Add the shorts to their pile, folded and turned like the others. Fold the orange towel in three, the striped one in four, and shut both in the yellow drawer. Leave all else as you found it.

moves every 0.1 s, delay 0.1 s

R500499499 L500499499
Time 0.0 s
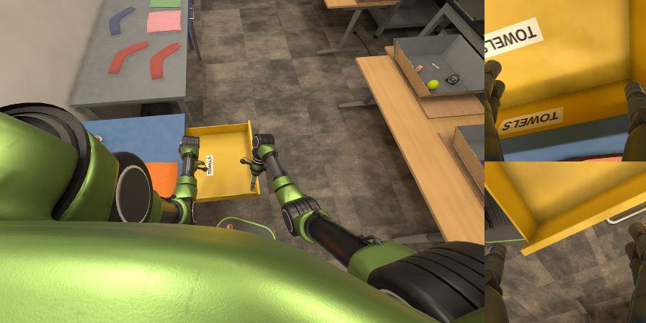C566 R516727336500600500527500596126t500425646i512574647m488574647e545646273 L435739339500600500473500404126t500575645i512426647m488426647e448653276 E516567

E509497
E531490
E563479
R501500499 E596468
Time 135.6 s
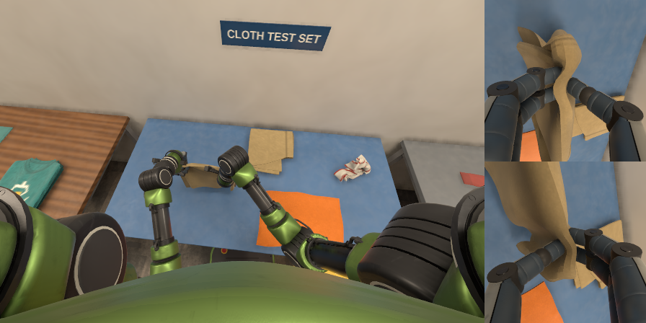C562 R483675332487581558526447580001t500492642i512509645m488511646e548652254 L438675338503593536516464592001t500508642i512490645m488490645e452650220 E500562

R503482497501507505500 L506481511503508503500
R503483497501507505500 L506483510503508503500
R503485497500507504500 L506484510503508503500
R502487498500507504500 L506487509502507503500
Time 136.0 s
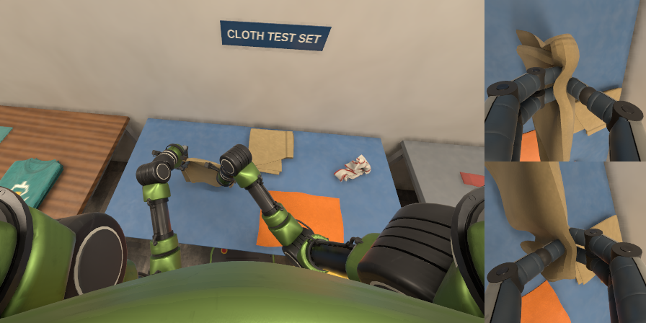C562 R484670331488580559535448578001t500492642i512509645m488511646e549652253 L439670342503592539525461589001t500508642i512490645m488490645e451651224 E500562

R502489498499506503500 L505488509502506503500
R501491499500505503500 L504491507502505502500
hold
hold
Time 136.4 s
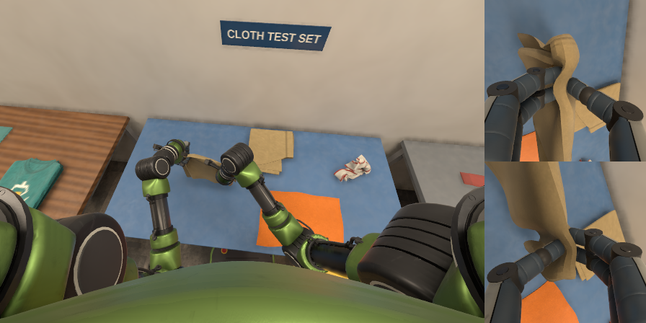C562 R484667331489580559542449576001t500492642i512509645m488511646e549652253 L441667345503591541532461586001t500508642i512490645m488490645e450652227 E500562

R501498498
R501499498500500500500
hold
R501499499
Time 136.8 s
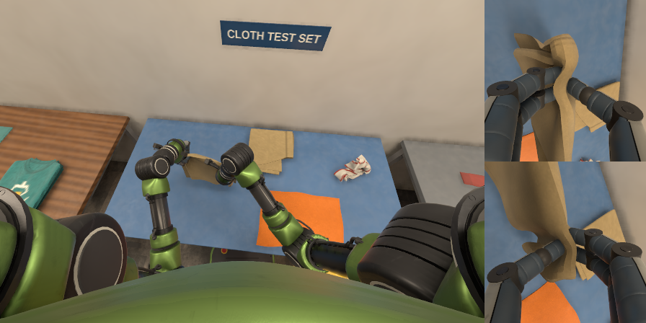C562 R484667331489580560542449575001t500492642i512509645m488511646e549652253 L441667345503591541532460586001t500508642i512490645m488490645e450652227 E500562

hold
hold
hold
hold
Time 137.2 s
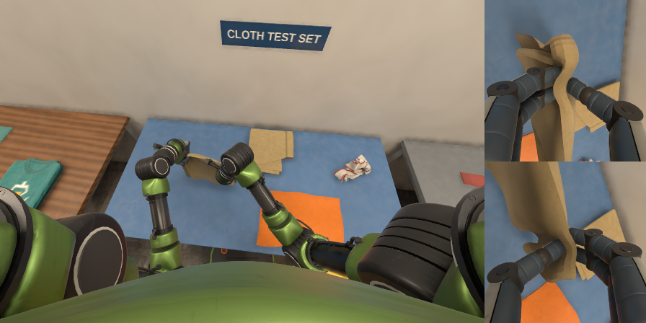C562 R484667331489580559542450576001t500492642i512509645m488511646e549652253 L441667345503591541532460586001t500508642i512490645m488490645e450651227 E500562

hold
hold
hold
hold
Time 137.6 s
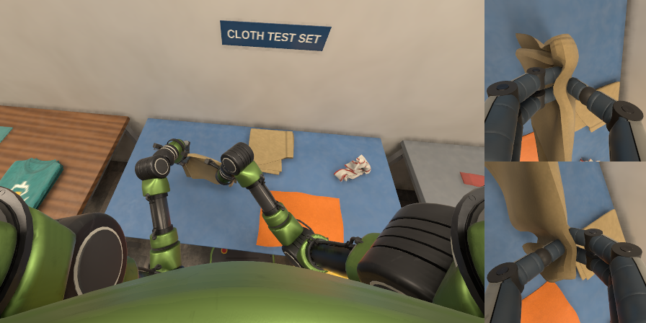C562 R484667331489580559542450576001t500492642i512509645m488511646e549652253 L441667345503591541532460586001t500508642i512490645m488490645e450652227 E500562

B501500497
B503502486
B507504469
B511507453
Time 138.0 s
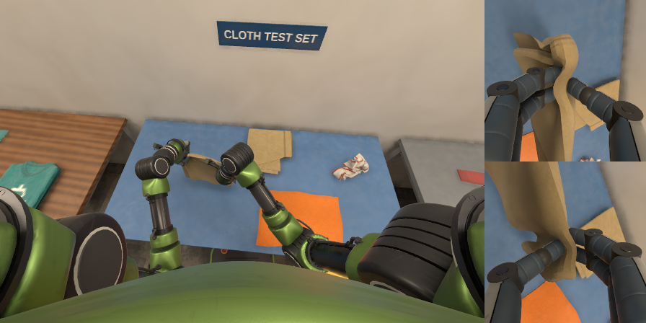C562 R486667332490580560544449574001t500492642i512509645m488511646e549652253 L443667347505591541534460585001t500508642i512490645m488490645e450652230 E500562

B514508441
B515509433
B516510430
B516510432
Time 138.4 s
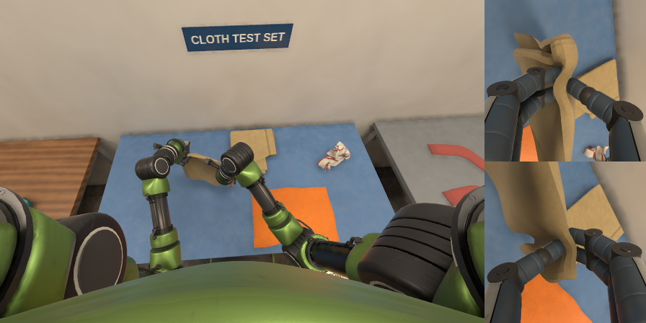C562 R489669336493580560547450572001t500492642i512509645m488511646e548654253 L446669352507591540538460583001t500508642i512490645m488490645e447653234 E500562

B514508438
B511506449
B508505465
B504503482
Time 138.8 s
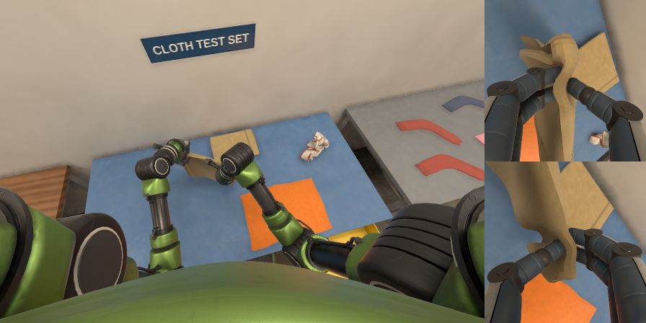C562 R486670335491580560545450574001t500492642i512509645m488511646e548655254 L443670350505591541535460585001t500508642i512490645m488490645e448655231 E500562

hold
L500498498500500500500
hold
hold
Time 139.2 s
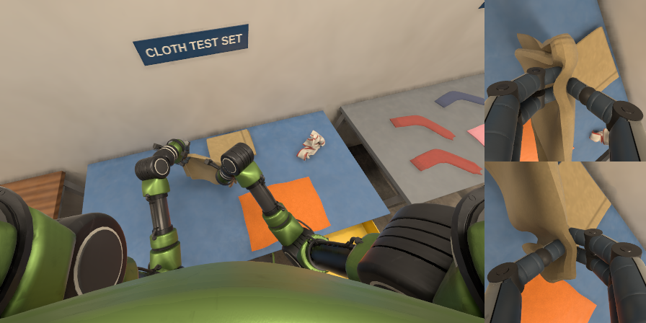C563 R483670332490580560543449575001t500492642i512509645m488511646e547655253 L439670346504591541533460586001t500508642i512490645m488490645e447655229 E500562

hold
hold
hold
hold
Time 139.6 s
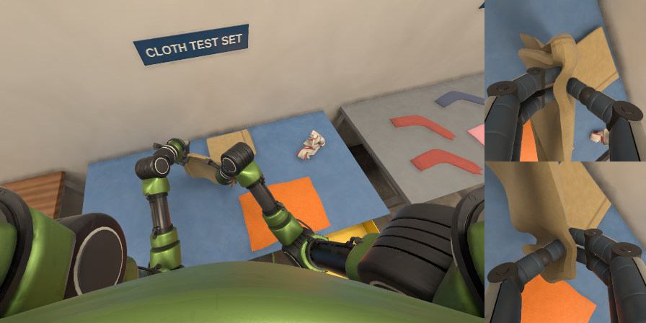C563 R483671333490580560543450575001t500492642i512509645m488511646e546655254 L439670347504591540533461586001t500508642i512490645m488490645e447655229 E500562

hold
hold
hold
hold
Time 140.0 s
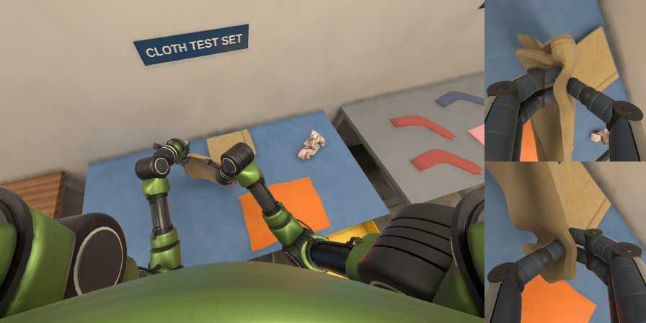C563 R483670332490580560543449575001t500492642i512509645m488511646e546655254 L439670347504591540533461586001t500508642i512490645m488490645e447655229 E500562

hold
hold
hold
hold
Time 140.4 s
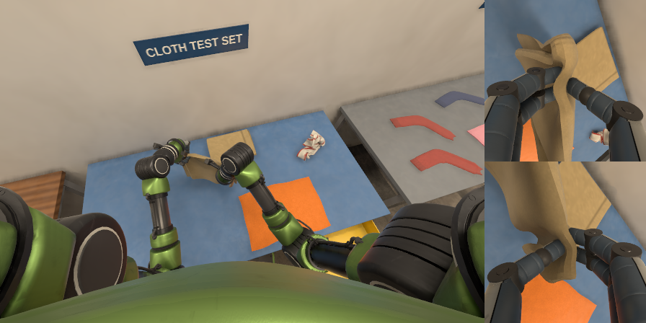C563 R483671332490580560543450575001t500492642i512509645m488511646e546655254 L439670347504591540533461586001t500508642i512490645m488490645e447655229 E500562

hold
hold
R503499501499499502500 L504499504499500503500
R506499504498499505500 L507499510499500505500
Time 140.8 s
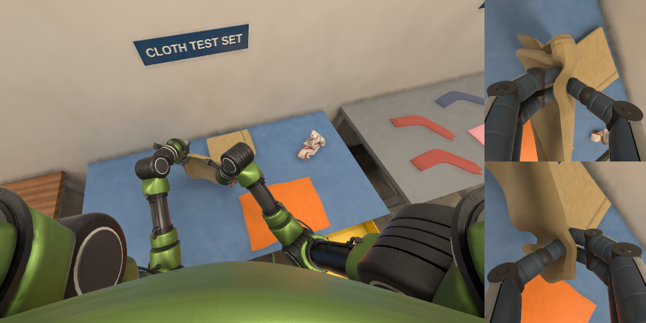C563 R483670332489580559543450575001t500492642i512509645m488511646e546655254 L440670347504591540534461586001t500508642i512490645m488490645e447655229 E500562

R508499507496500507500 L511499515498501508500
R509498508495501508500 L513499518498503509500
R510498510494503509500 L514498521498505510500
R511498510493504509500 L515498522498506511500
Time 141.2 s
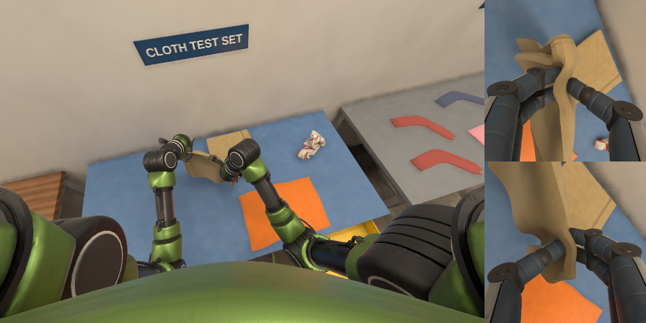C563 R485670335483582555547458577001t500492642i512509645m488511646e547655255 L443670353496592538539467586001t500508642i512490645m488490645e445656236 E500562

R511498511493505509500 L517498523497507511500i500520490
R512498512493505509500 L518498524497508511500
R512498512493506509500 L520497526497509511500
R513498513492506508500 L521498527497509510500
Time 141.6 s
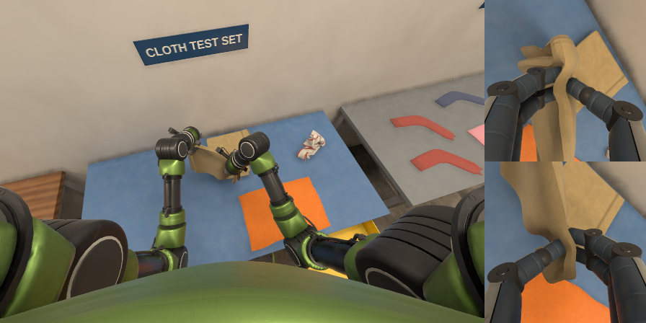C563 R488670339478584549555469577001t500492642i512509645m488511646e548655257 L448670361487593535550475583001t500508642i512491645m488490645e444656247 E500562

R513498514492506508500 L522498528497509510500
R514498514492507508500 L523498529497509510500
R514499515493508506500 L524498529497510508500
R514498515493509504500 L525498530497511506500
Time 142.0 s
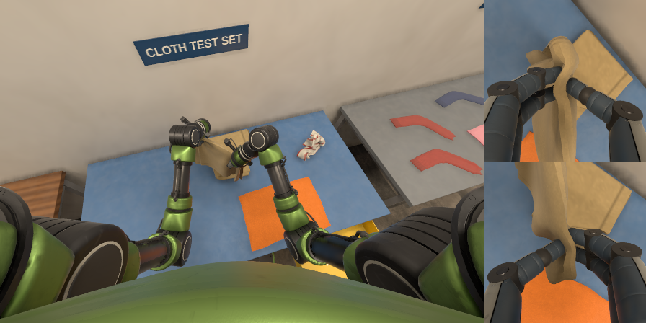C563 R492670344474586543563481575001t500492642i512509645m488511646e548655260 L455670370481592533561485578000t500508642i512491645m488490645e446655259 E500562

R514499515493510502500 L525499529498511504500
R514498515494511501500 L526499529499512503500
R515498515494511500500 L527499529499512502500
R515498515494511500500 L528498529499512502500
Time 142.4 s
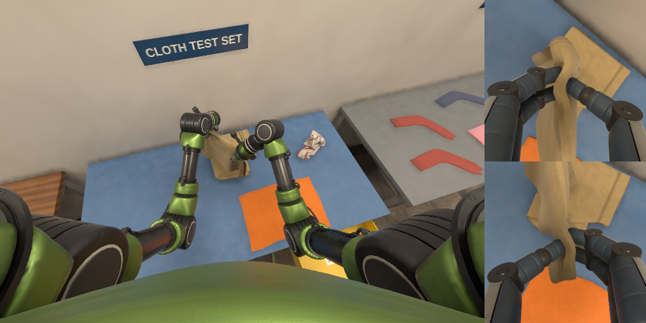C563 R497670349477589540572488568000t500492642i512509645m488511646e547654264 L464670380481592533571489570000t500508642i512491645m488490645e449652269 E500562

R515498515494511500500 L528498529499511502500
R515499516494511500500 L529498528499512502500i500519491
R515499516494511500500 L529499528499512502500
R515499516495511500500 L529499527499512502500
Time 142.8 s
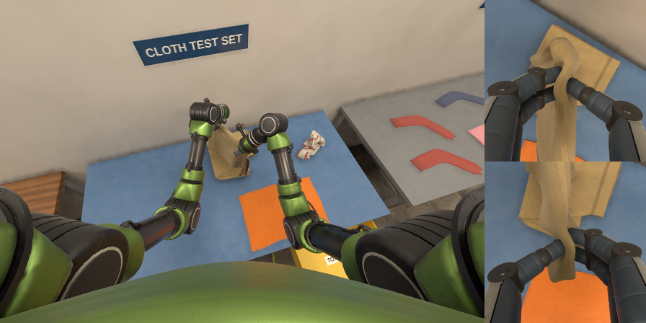C563 R502670355482592535580492560000t500492642i512509645m488511646e547652269 L473670390483593534580492560000t500508642i512491645m488490645e452649280 E500562

R515498515497511501500 L529499526499511502500
R515499515498511501500 L529498525498511502500
R515498515498510502500 L529498524498511502500
R515499514498510502500 L529498523499511502500
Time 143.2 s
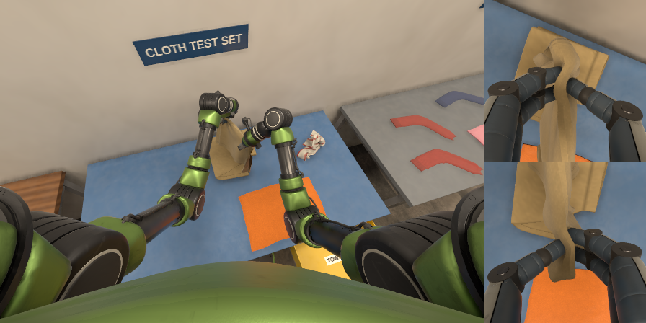C563 R506670360485593534586496550000t500492642i512509645m488510646e548651272 L482670398485593534587496550000t500508642i512491645m488490645e456643290 E500562

R515499514498510502500 L529499522499510502500
R514500514499510501500 L528499521499510501500
R514499513499510501500 L527499520499509501500
R513499513499509501500 L527499519499509501500
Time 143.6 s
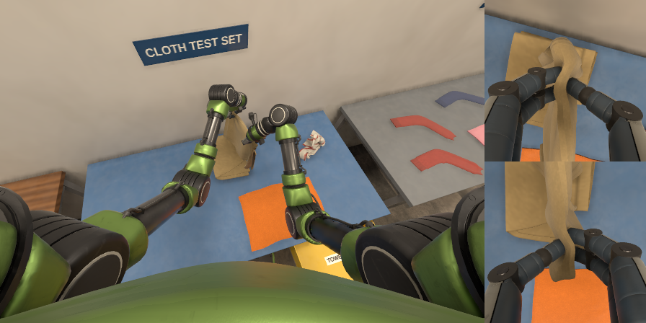C563 R511670365487593533592498540000t500492642i512509645m488510646e549651274 L491670406487593533592498540000t500508642i512491645m488490645e460637298 E500562

R513499512499509501500 L525499518499508501500
R512499511499508501500 L524499516499508501500
R512500510499508501500 L522499515499508501500
R510500509499507501500 L521499513499507501500
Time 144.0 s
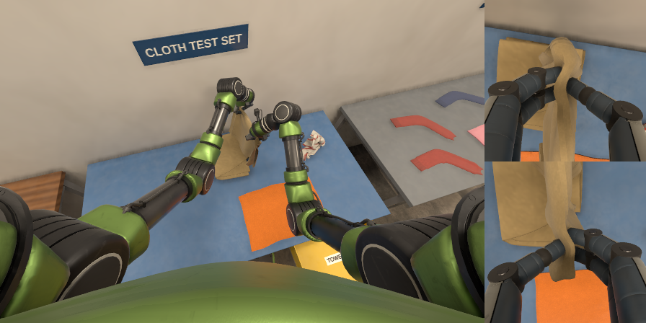C563 R515670369489594533595500531000t500492642i512509645m488510646e550650276 L500671412489594533595501531000t500508642i512491645m488490645e464630305 E500562

R510499508499506501500 L519499512499506500500
R508499507500505501500 L516499510500505500500i500519490
R506499505 L510499506500504500500
R502499502500502500500
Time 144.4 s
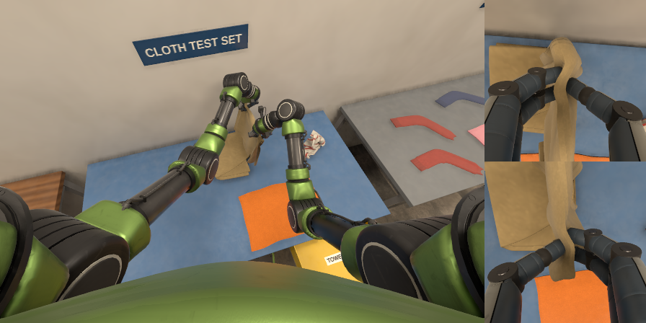C563 R518671372490594533597501526000t500492642i512509645m488510646e550650278 L505671415490594533597501525000t500508642i512491645m488490645e467624310 E500562

hold
hold
hold
hold
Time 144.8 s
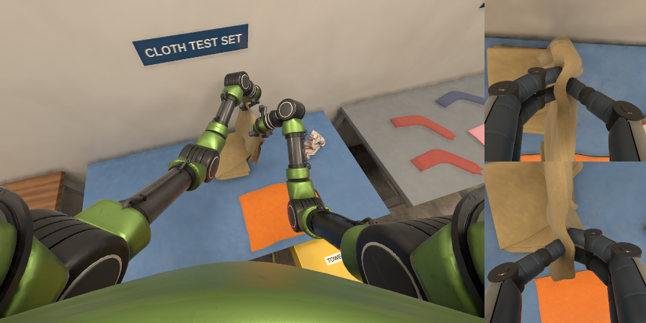C563 R518671372491594533597501525000t500492642i512509645m488510646e550649278 L506671416490594533597501525000t500508642i512491645m488490645e467623311 E500562

R500499498 L500499499
hold
R500499497
hold
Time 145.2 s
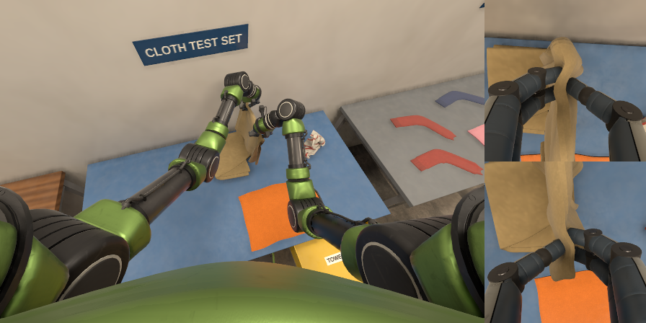C563 R518671372491594533597501525000t500492642i512509645m488510646e550649278 L506671416490594533597501525000t500508642i512491645m488490645e467623311 E500562

hold
hold
hold
hold
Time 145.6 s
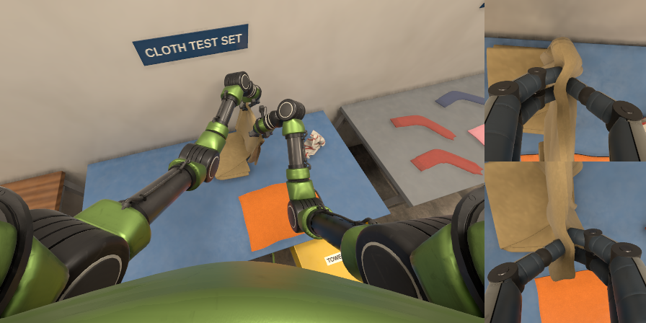C563 R518671372491594533597501525000t500492642i512509645m488510646e550650278 L506671416490594533597501525000t500508642i512491645m488490645e467623311 E500562

hold
hold
hold
hold
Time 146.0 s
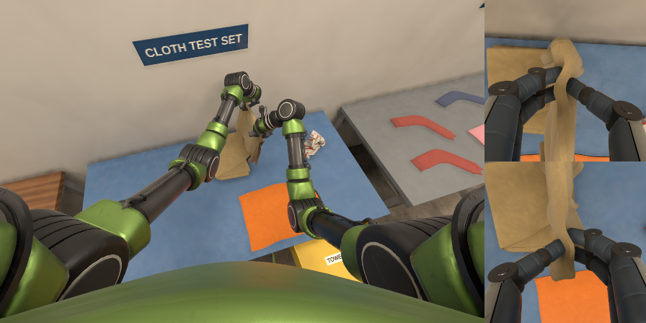C563 R518671372491594533597501525000t500492642i512509645m488510646e550650278 L506671416490594533597501525000t500508642i512491645m488490645e467623311 E500562

hold
hold
hold
hold
R502499500 L502498500
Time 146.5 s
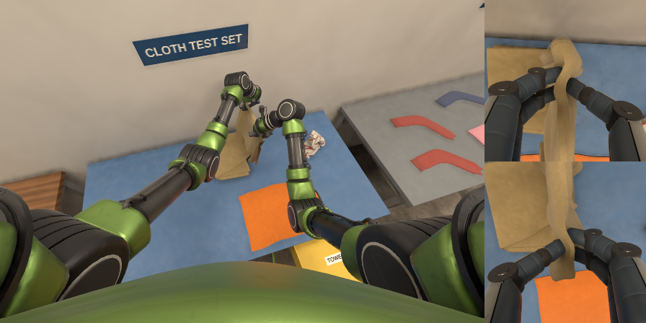C563 R518671372491594533597501525000t500492642i512509645m488510646e550650278 L506671416490594533597501525000t500508642i512491645m488490645e467623311 E500562

R505499502 L505498502
R509499504 L508498504
R511499505 L510498505
R512499505 L512498506
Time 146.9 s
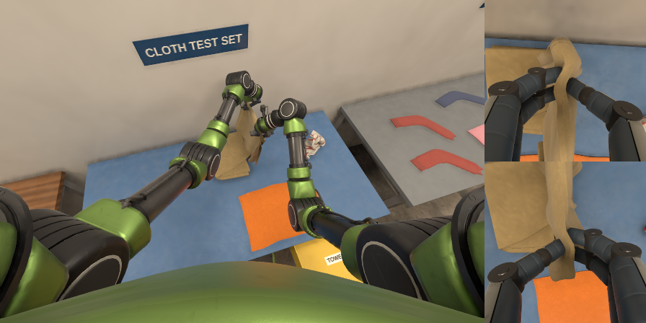C563 R521671373491594533597501525000t500492642i512509645m488510646e551649279 L508671417490594533597501525000t500508642i512491645m488490645e468621312 E500562

R512498505 L512499506
R511498505 L511498506
R510498504 L509499504
hold
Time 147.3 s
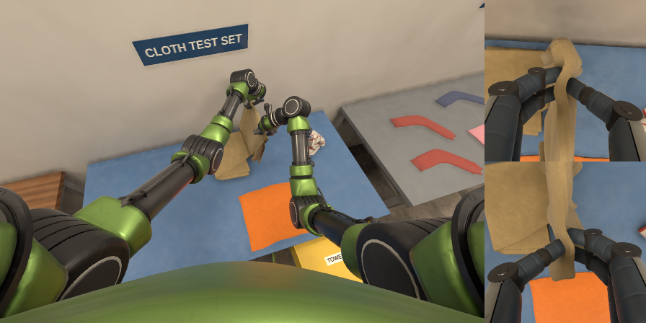C563 R524671376490594533597501525000t500492642i512509645m488510646e552648280 L512671420490594533597501525000t500508642i512491645m488490645e470616315 E500562

R503499500
R500499499 L500498499
hold
hold
